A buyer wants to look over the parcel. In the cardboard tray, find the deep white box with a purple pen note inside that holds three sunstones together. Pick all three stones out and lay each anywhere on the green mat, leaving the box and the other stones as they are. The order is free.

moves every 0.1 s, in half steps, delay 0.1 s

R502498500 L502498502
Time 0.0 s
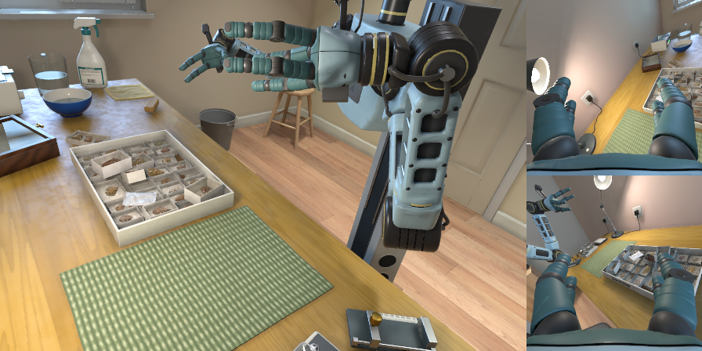C532 R471569497490513401408536514111t519434631i519566631m481566631r481434631e545588572 L504527359403516518524543587112t519566631i519434631m481434631r481566631e579589364

L501506506500500498500
L498516514501500494500
R502500502 L493534527501502490500
L487550543502504484500
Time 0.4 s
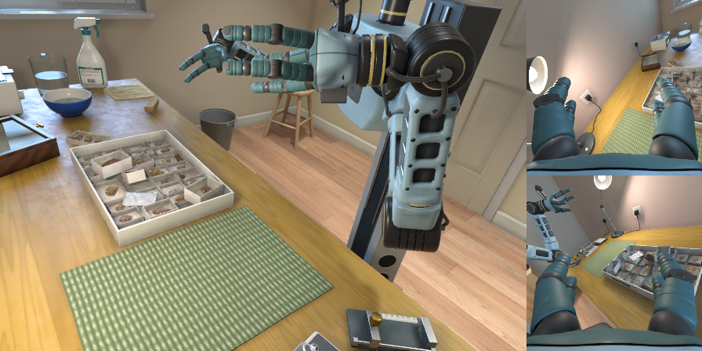C532 R471569496490513401408536514111t519434631i519566631m481566631r481434631e545588572 L504528360403518518524543587112t519566631i519434631m481434631r481566631e579589364

L479568558501504478500
L476586572501504472500
L473598581502506468500
L472606585502506464500
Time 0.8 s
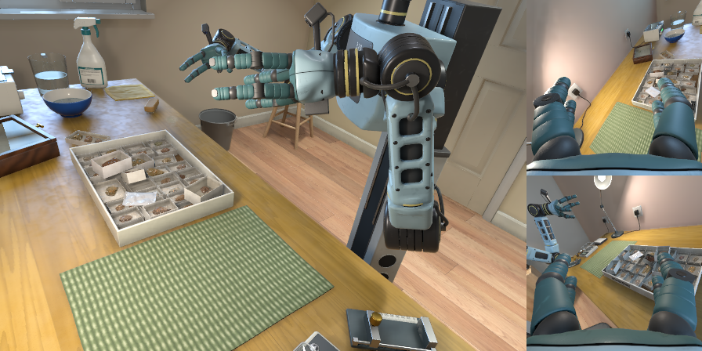C532 R471569497490513401408536514111t519434631i519566631m481566631r481434631e545588572 L500539369407529520531539587112t519566631i519434631m481434631r481566631e582592367

L470610587502506464500
L470612587502506464500
L470612589504508464500
L470612589504508464500
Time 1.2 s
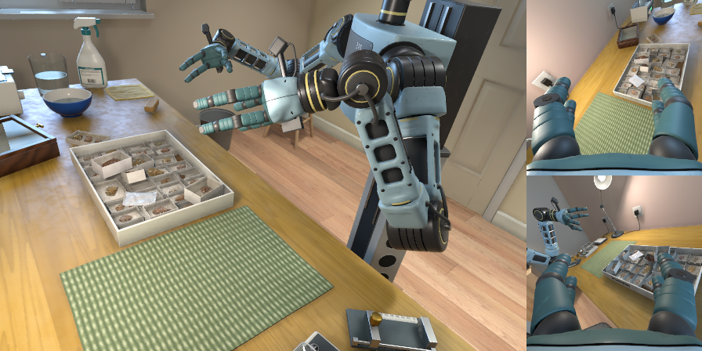C532 R471569497490513401408536514111t519434631i519566631m481566631r481434631e545588572 L495557382414546523540531586112t519566631i519434631m481434631r481566631e586594369

L468612589504508464500
L468612587502506464500
L468614587502506464500
L468612587502506464500
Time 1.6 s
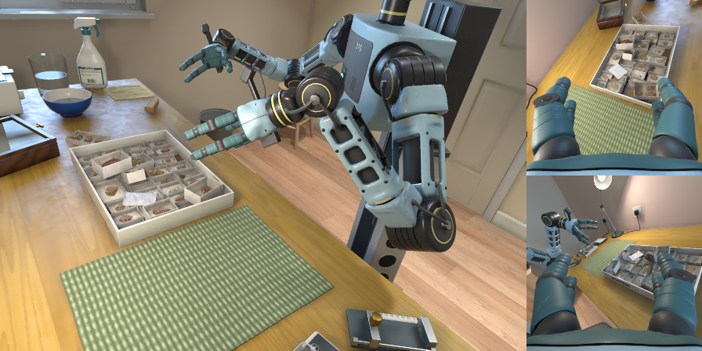C532 R471569497490513401408536514111t519434631i519566631m481566631r481434631e545588572 L490575396426561527548521585112t519566631i519434631m481434631r481566631e586593368

L468614587502506464500
L468612585502506464500
L471606579502506466500
L474594571501506470500
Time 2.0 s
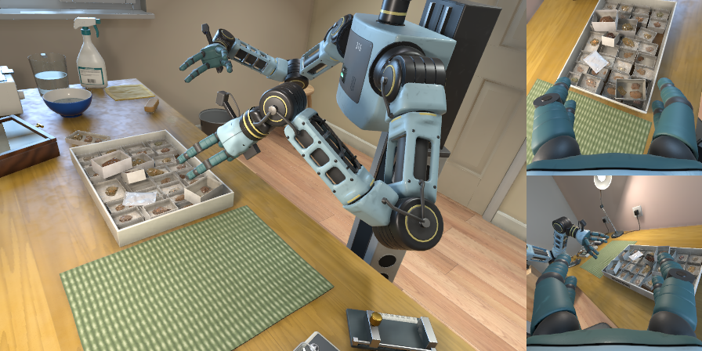C532 R471569497490513401408536514111t519434631i519566631m481566631r481434631e545588572 L485594410440574530554509584112t519566631i519434631m481434631r481566631e579592367

L479576558503504476500
L485558547502504482500
L491538529501502488500
hold
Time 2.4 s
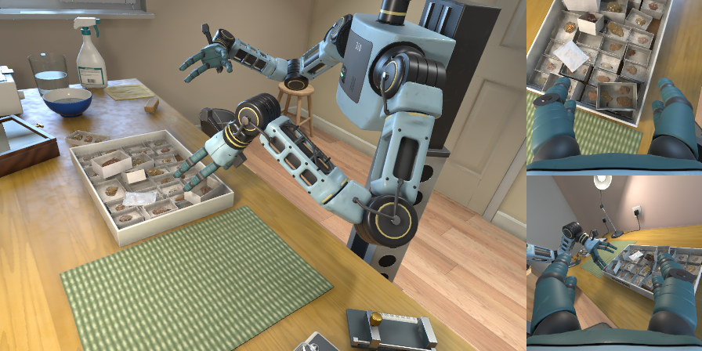C532 R471569497490513401408536514111t519434631i519566631m481566631r481434631e545588572 L481606419451581532556501583112t519566631i519434631m481434631r481566631e571594370

L499508506
hold
hold
hold
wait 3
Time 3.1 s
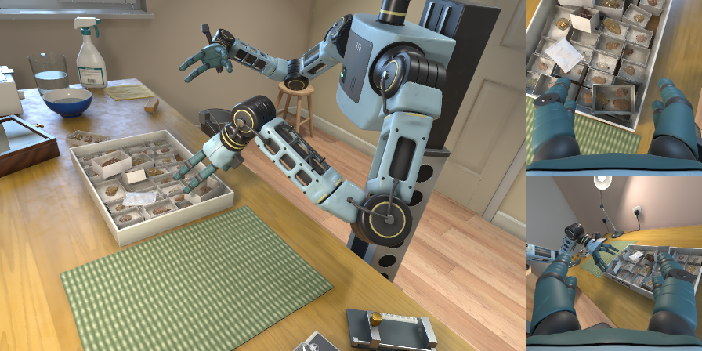C532 R471569497490513401408536514111t519434631i519566631m481566631r481434631e545588572 L481608421453582533557500582112t519566631i519434631m481434631r481566631e569594372

L502498498
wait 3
Lt500499501i500501500m500501500r500499500
Lt500482507i500509504m500509504r500491504
Lt500453509i500529509m500529509r500471509
Lt500427501i500548508m500548508r500452508
Lt500414479i500545505m500545505r500455505
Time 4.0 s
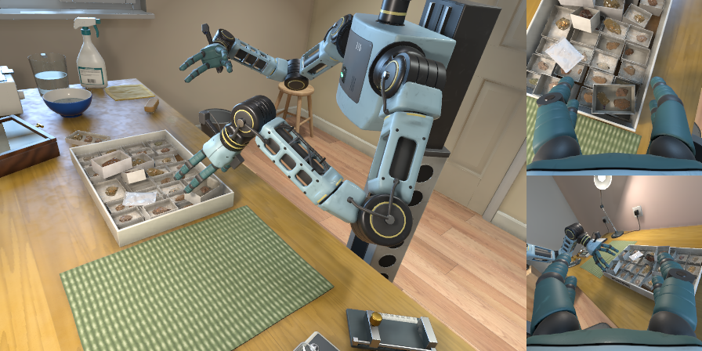C532 R471569497490513401408536514111t519434631i519566631m481566631r481434631e545588572 L481608420453582532557500582104t519558635i519438633m481438633r481562633e569594371

Lt500440478i500534501m500534501r500466501
Lt500469483i500520499m500520499r500480499
Lm500510499r500490499
Lt500487490i500517499m500504500r500496500
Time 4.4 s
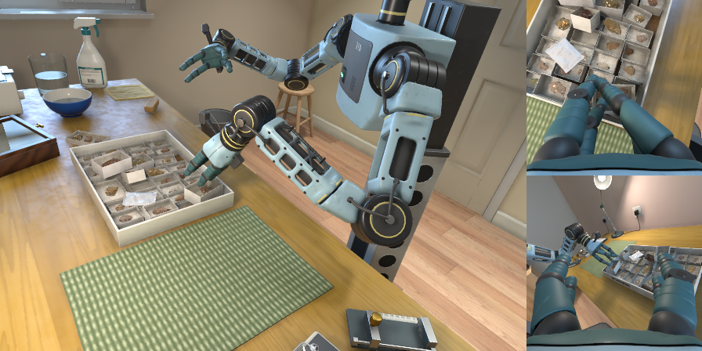C532 R471569497490513401408536514111t519434631i519566631m481566631r481434631e545588572 L481608420453582533557500582000t519481629i519471641m481486640r481514640e569594371

Lt500502500i500497500
Lt500516507i500493499
Lt500521508i500493499
Lt500523508i500493499
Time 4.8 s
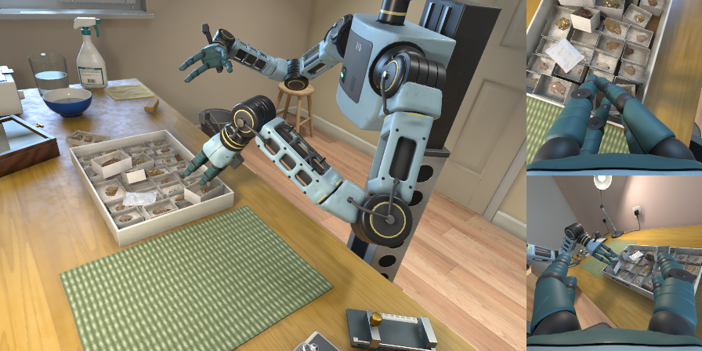C532 R471569497490513401408536514111t519434631i519566631m481566631r481434631e545588572 L481608420453582532557500582000t519485631i519469641m481489640r481511640e569594371

Lt500520505i500486498
Lt500522504i500484497
Lt500523502i500484497
Lt500522501i500485496
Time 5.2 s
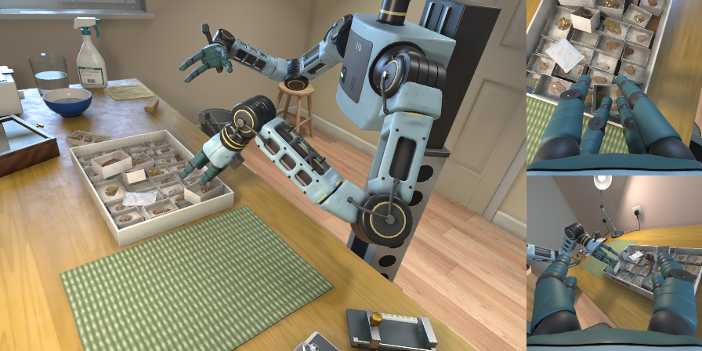C532 R471569497490513401408536514111t519434631i519566631m481566631r481434631e545588572 L481608420453582532557500582039t519512640i519457640m481490640r481510640e569594371

Lt500519499i500485495
Lt500522497i500486495
Lt500521496i500486494
Lt500524494i500485493
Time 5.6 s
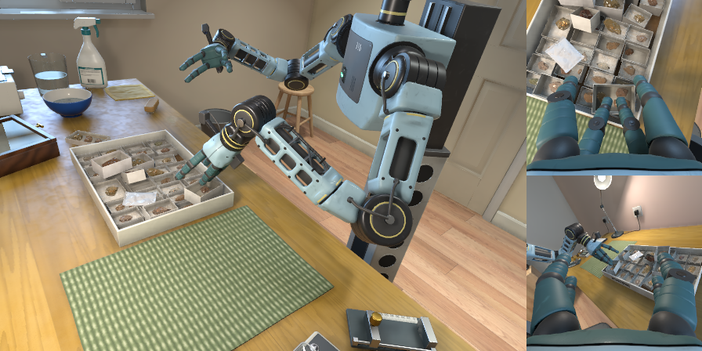C532 R471569497490513401408536514111t519434631i519566631m481566631r481434631e545588572 L481608420453582533557500582082t519538640i519440635m481490640r481510640e569594371

Lt500525492i500486493
Lt500524490i500486492
Lt500520490i500488492
L502498500500502500500t500516490i500490493
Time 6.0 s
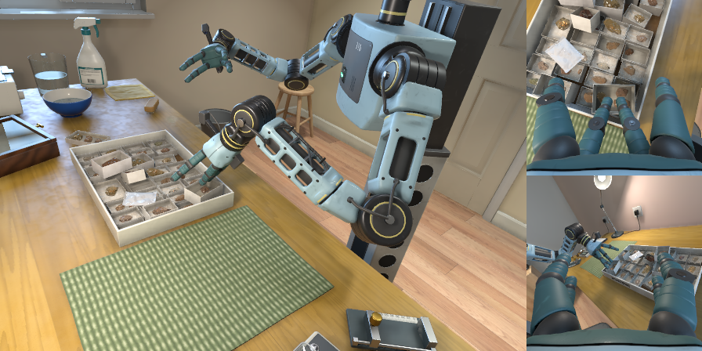C532 R471569497490513401408536514111t519434631i519566631m481566631r481434631e545588572 L481608420453582533557500582112t519564634i519426628m481490640r481510640e569594371

L502498502498506498500t500515489i500490492
L502500504496512496500t500514489i500490492
L501502508493518493500i500493494
L501502510491526491500
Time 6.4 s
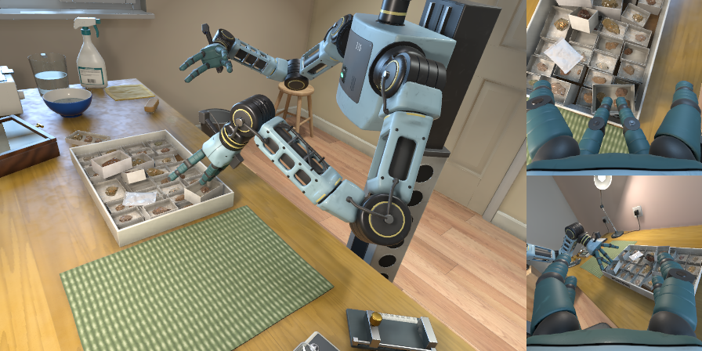C532 R471569497490513401408536514111t519434631i519566631m481566631r481434631e545588572 L481608421454583533559500581112t519587619i519412619m481490640r481510640e568594371

L501502512489530491500
L502502514489534489500
L502502514489534489500
L502502514489532489500
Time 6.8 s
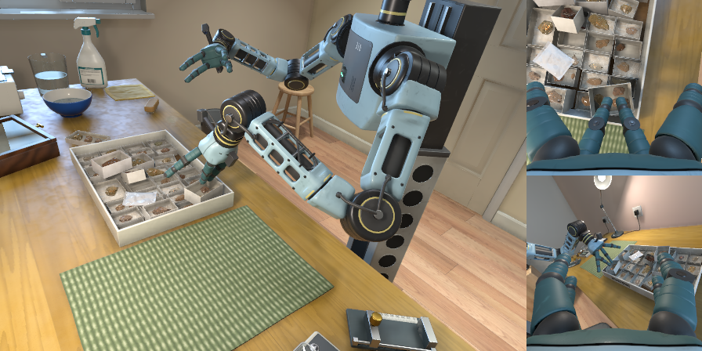C532 R471569497490513401408536514111t519434631i519566631m481566631r481434631e545588572 L481608423464586535570501571112t519592615i519408615m481490640r481510640e563592371

L501502510491528491500
L503502508493522493500
L502500504
hold
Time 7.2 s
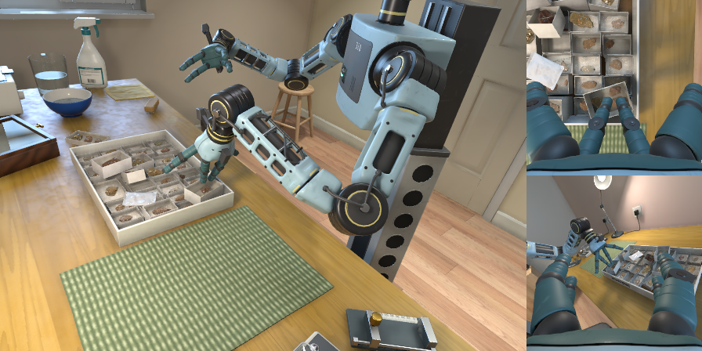C532 R471569497490513401408536514111t519434631i519566631m481566631r481434631e545588572 L481609425474590535581500559112t519592615i519408615m481490640r481510640e557590372

hold
hold
L498508504502500496500
L495516509505500494500
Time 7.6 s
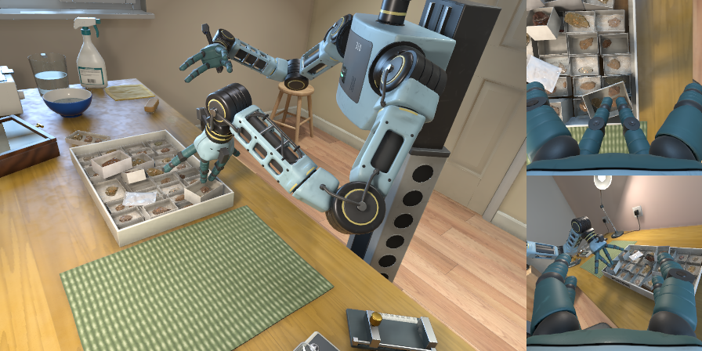C532 R471569497490513401408536514111t519434631i519566631m481566631r481434631e545588572 L481609425476591535582500557112t519592615i519408615m481490640r481510640e556590372

L493524511505500491500
L492526513507500491500
L493524509505500493500
L495520507
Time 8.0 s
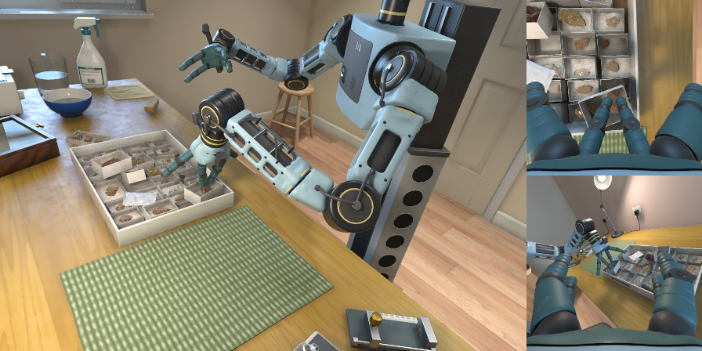C532 R471569497490513401408536514111t519434631i519566631m481566631r481434631e545588572 L480613427480591538582494557112t519592615i519408615m481490640r481510640e555591374

L498516504
L500514502
L500510500
hold
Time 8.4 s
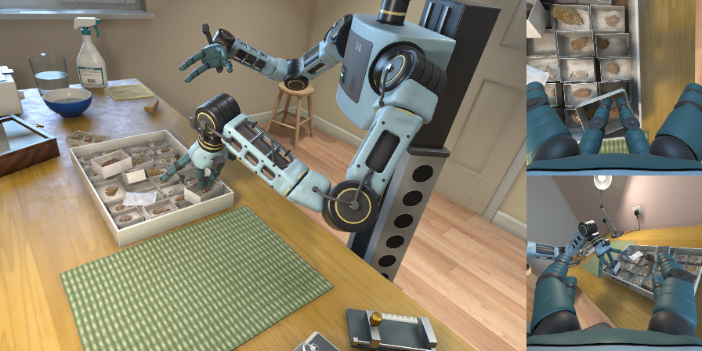C532 R471569497490513401408536514111t519434631i519566631m481566631r481434631e545588572 L479616427481590538582493556112t519592615i519408615m481490640r481510640e555592375

hold
L502502500
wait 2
L500500498500486500500
L498500496500472500500
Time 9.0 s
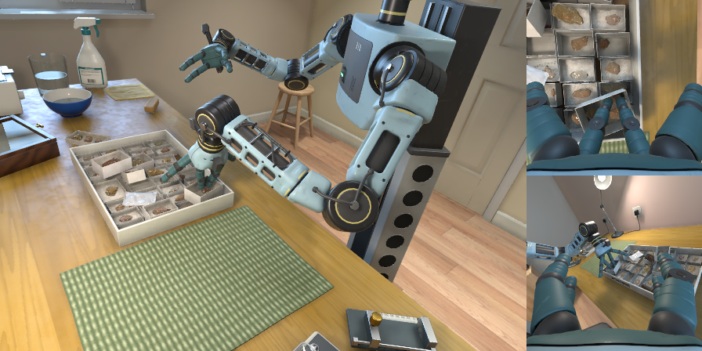C532 R471569497490513401408536514111t519434631i519566631m481566631r481434631e545588572 L479616427481590538582493557112t519592615i519408615m481490640r481510640e555592375

L499500494500460500500
L499500492500456500500
L499500492502454500500
L497500492502454500500
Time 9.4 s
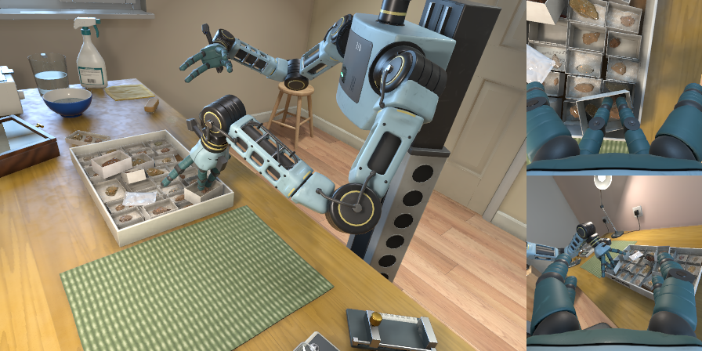C532 R471569497490513401408536514111t519434631i519566631m481566631r481434631e545588572 L479616426474591534569493572112t519592615i519408615m481491640r481510640e557593376

L497500492500454500500
L499500492500454500500
L499500492500454502500
L499500492500454502500
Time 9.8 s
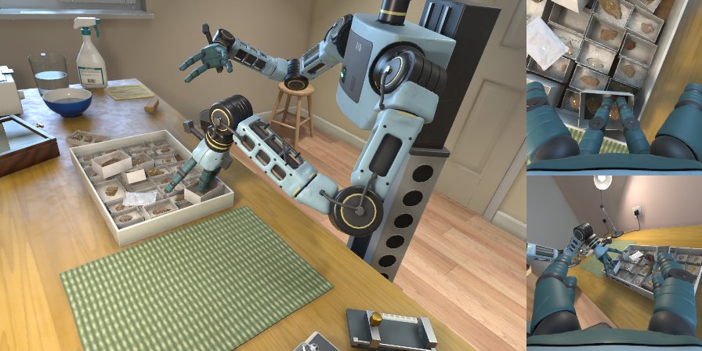C532 R471569497490513401408536514111t519434631i519566631m481566631r481434631e545588572 L478616425467591526549493587112t519592615i519408615m481491640r481510640e559595377

L499500492500454502500
L501502492500454500500
L501500492500454500500
L501500492500454500500
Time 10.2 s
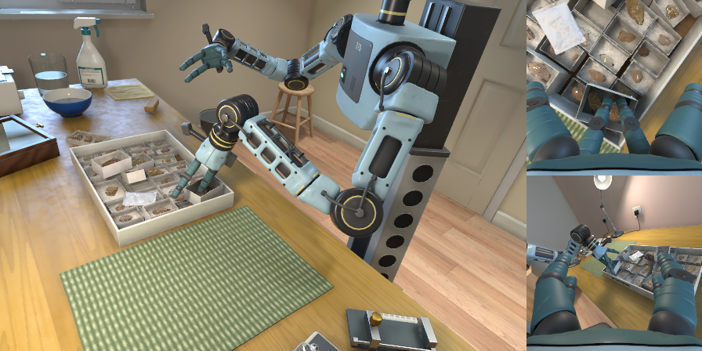C532 R471569497490513401408536514111t519434631i519566631m481566631r481434631e545588572 L477616423461590517526493596112t519592615i519408615m481491640r481510640e560597379

L501500492500454500500
L501502494500454500500
L501500494500454500500
L501500494500456500500
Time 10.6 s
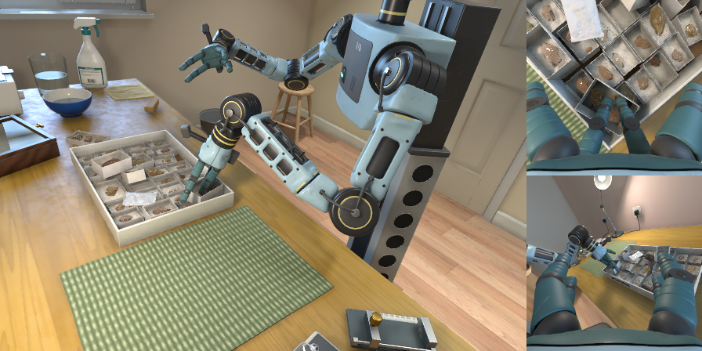C532 R471569497490513401408536514111t519434631i519566631m481566631r481434631e545588572 L477616422458590509504493600112t519592615i519408615m481491640r481510640e560599383

L501500494500468500500
hold
hold
hold
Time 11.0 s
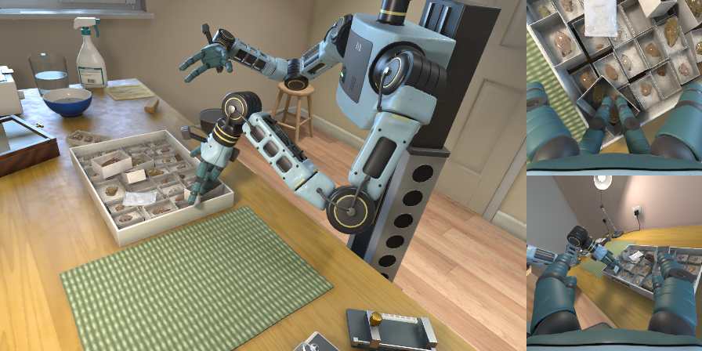C532 R471569497490513401408536514111t519434631i519566631m481566631r481434631e545588572 L477616421457591500484493598112t519592615i519408615m481491640r481510640e559600386

hold
L504492500e495496493
L504486500498504502500
L504484500498514502500
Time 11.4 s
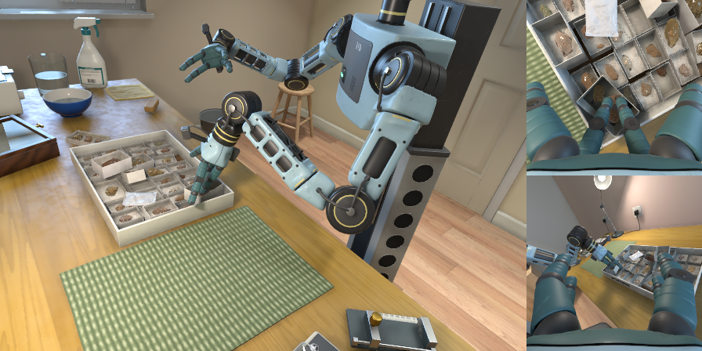C532 R471569497490513401408536514111t519434631i519566631m481566631r481434631e545588572 L477616421457591500484493598112t519592615i519408615m481490640r481510640e559600386

L504488500498528502500
L504492500500538504500
L504494500500542504500
L502496500500544504500
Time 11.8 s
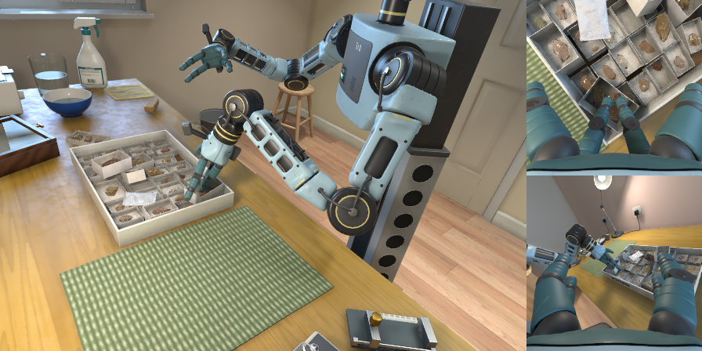C532 R471569497490513401408536514111t519434631i519566631m481566631r481434631e545588572 L478614422457590505498494600112t519592615i519408615m481490640r481510640e559599383

L502496500498546504500
L504498500498546504500
L504498500498546504500
L504498498500546504500
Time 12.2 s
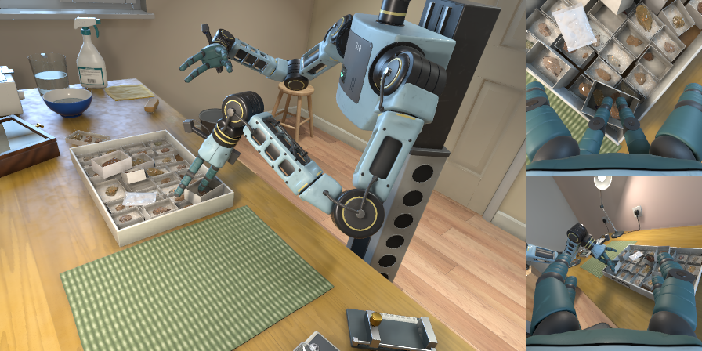C532 R471569497490513401408536514111t519434631i519566631m481566631r481434631e545588572 L478614422457589515523495597112t519592615i519408615m481490640r481510640e561597379

L504496498500546504500
L504496500500546504500
L506496501498546504500
L506498501498546504500
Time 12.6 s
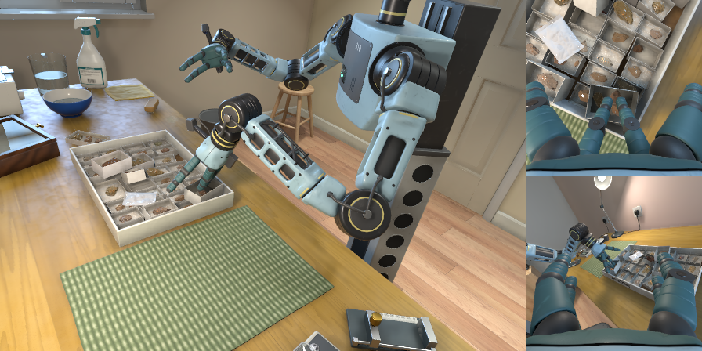C532 R471569497490513401408536514111t519434631i519566631m481566631r481434631e545588572 L478613422461589524547496588112t519592615i519408615m481490640r481510640e562595375

L506498499498546504500
L504498500498546502500
L504496498498544502500
L504496500500540502500
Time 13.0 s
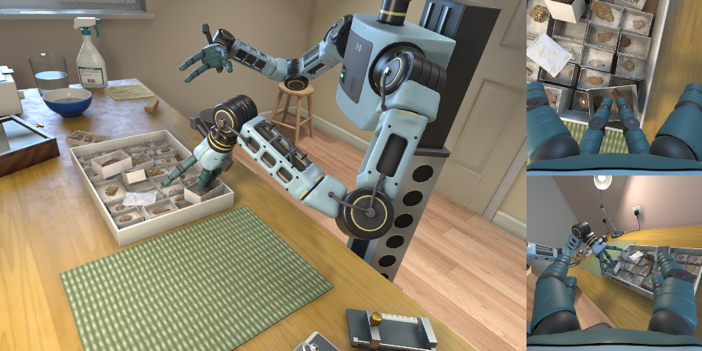C532 R471569497490513401408536514111t519434631i519566631m481566631r481434631e545588572 L479613422466588532567499574112t519592615i519408615m481490640r481510640e561593373

L504498500500536502500
L504498500500524502500
hold
hold
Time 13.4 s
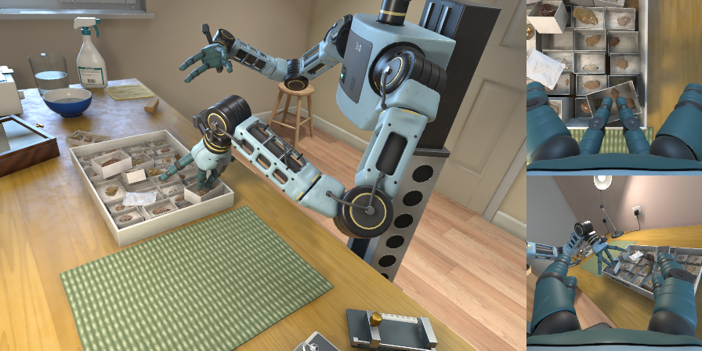C532 R471569497490513401408536514111t519434631i519566631m481566631r481434631e545588572 L479613423472588537579500561112t519592615i519408615m481490640r481510640e560591371

hold
hold
Lt500487510i500515512m500498500r500502500
Lt500458523i500552525
Lt500427524i500574524m500499500r500501500
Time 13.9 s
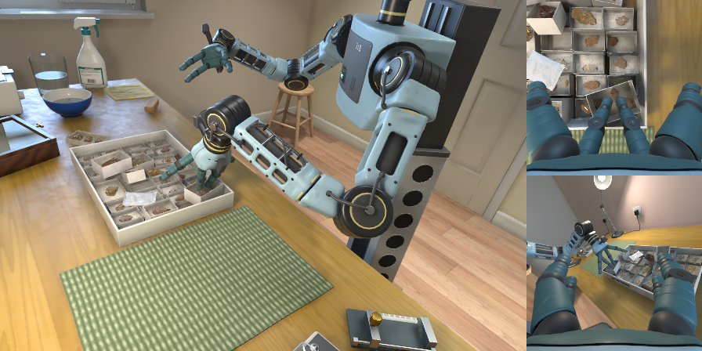C532 R471569497490513401408536514111t519434631i519566631m481566631r481434631e545588572 L480613423472588538580500560112t519587620i519413620m481490640r481511640e560591371

Lt500407507r500499500
Lt500408482m500501500
hold
Li500511499
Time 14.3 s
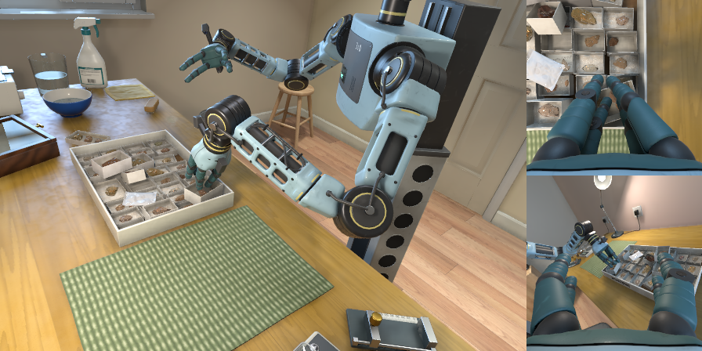C532 R471569497490513401408536514111t519434631i519566631m481566631r481434631e545588572 L480613423472588538580500560000t519487633i519477641m481489640r481511640e560591371

Lt500481488i500507500r500501500
Lt500486489i500509500r500500499
L502500500500502500500t500486488i500509500r500501500
L500506504500508500500t500487489r500499500
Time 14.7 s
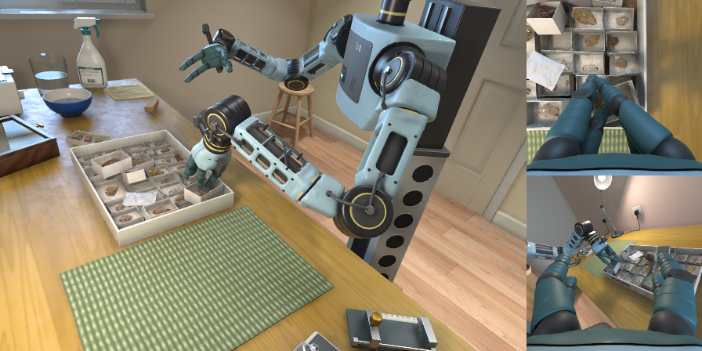C532 R471569497490513401408536514111t519434631i519566631m481566631r481434631e545588572 L480613423472588538580500560000t519481629i519470641m481490640r481510640e560591371

L497512510500512500500t500486487i500509500r500500501
L495516511500512500500t500486487
L495516509t500487488
L497512506t500486487i500515499r500501500
